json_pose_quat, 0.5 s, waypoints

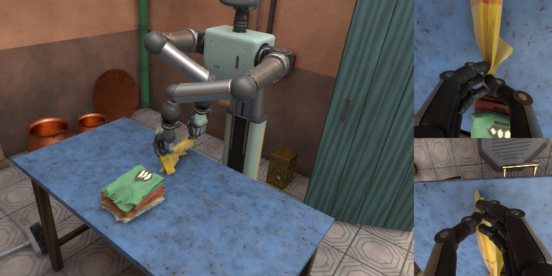R 284 -62 917, 0 -24 -97, 1 97 -24, 0, tips 0 -10 145, 23 -1 144, 0 7 148, -23 -2 146. L 506 -55 920, -1 -23 -97, -1 97 -23, 0, tips 0 11 145, 23 -1 146, 0 -7 148, -23 2 145. Base. Camera 1414 865 1716, -70 -52 -48, -62 78 6
{"right": {"position": [0.284, -0.062, 0.917], "rotation": [0.000, 0.004, 0.993, -0.121], "gripper": 0.000, "thumb": [0.000, -0.010, 0.145], "index": [0.023, -0.001, 0.144], "middle": [0.000, 0.007, 0.148], "ring": [-0.023, -0.002, 0.146]}, "left": {"position": [0.506, -0.055, 0.920], "rotation": [0.004, 0.004, -0.993, 0.114], "gripper": 0.000, "thumb": [0.000, 0.011, 0.145], "index": [0.023, -0.001, 0.146], "middle": [0.000, -0.007, 0.148], "ring": [-0.023, 0.002, 0.145]}, "base": [0.000, 0.000, 0.000]}

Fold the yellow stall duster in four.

{"right": {"position": [0.284, -0.031, 0.901], "rotation": [0.000, 0.004, 0.992, -0.122], "thumb": [0.000, 0.001, 0.140], "middle": [0.000, -0.004, 0.144], "ring": [-0.023, -0.005, 0.144]}, "left": {"position": [0.507, -0.025, 0.903], "rotation": [0.004, 0.003, -0.993, 0.118], "thumb": [0.000, 0.000, 0.140], "index": [0.023, 0.001, 0.144], "middle": [0.000, 0.003, 0.145], "ring": [-0.023, 0.002, 0.144]}}
